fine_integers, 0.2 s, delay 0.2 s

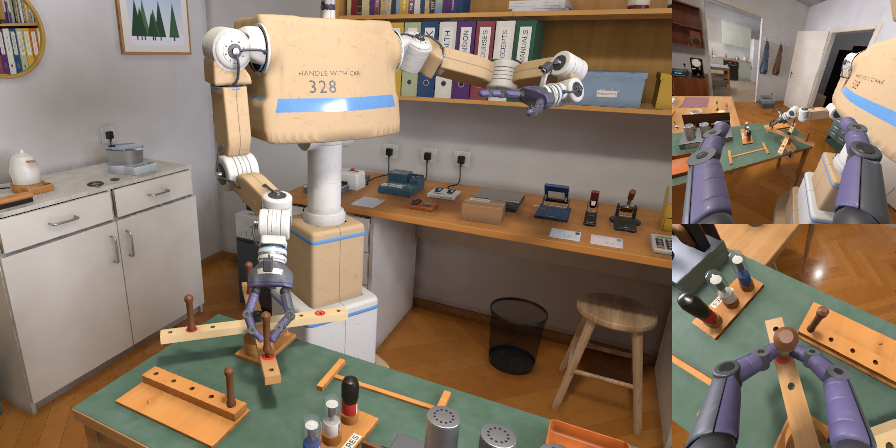R 406 -368 135, 54 -35 -77, -54 -84 0, 8, tips 0 -12 145, 0 12 146. L 374 294 556, 2 -100 -7, -97 -3 22, 126, tips 0 75 146, 0 -74 147. Base. Camera 1204 -711 666, -80 50 -33, 53 85 1
40625,-36785,13454,26704,-7852,9728,789,0,-1240,14542,0,1209,14592,37430,29422,55633,13747,-10738,10291,12610,0,7456,14601,0,-7408,14653,0,0,0

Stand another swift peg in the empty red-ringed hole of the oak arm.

40606,-36753,12876,26708,-7857,9729,0,0,327,13819,0,-1163,13390,37435,29418,55628,13759,-10727,10277,12610,0,7458,14600,0,-7410,14652,-3,0,0
